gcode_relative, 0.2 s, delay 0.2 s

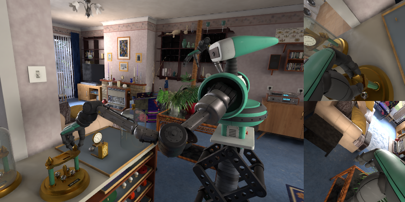R 379 -426 1323, -1 -1 -100, 100 -1 -1, 96, tips 15 -12 123, 21 106 124, 4 106 125, -13 107 122, -28 104 102. L 553 546 960, -1 1 -100, -95 -31 0, 14, tips 16 -32 124, 23 -61 125, 6 -61 125, -10 -40 61, -21 -40 55. Base. Camera -65 957 1332, 49 -84 -22, -86 -51 4

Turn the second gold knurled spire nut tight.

T2 G91 G1 X-0.5 Y0.2 Z0.1 A-0.1 B0.0 C-18.4 S0.5
T2 M100 (thumb) 0.5 10.9 3.1
T2 M100 (index) 1.1 -4.3 1.5
T2 M100 (middle) 0.2 -5.2 2.2
T2 M100 (ring) 0.1 0.1 0.9
